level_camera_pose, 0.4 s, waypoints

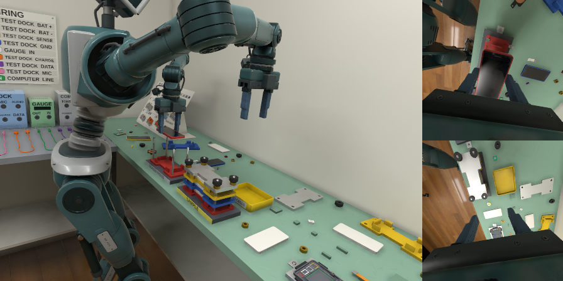R 136 137 747, 0 100 1, 80 -1 60, 65. L -133 280 1010, 0 100 0, 78 0 63, 58. Base. Camera 1269, 3 29 96, 99 -11 0
R534534437500600501580499560065 L467570502500600500578500563058 B500500500

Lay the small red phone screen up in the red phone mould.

L467593501500600499581500559049
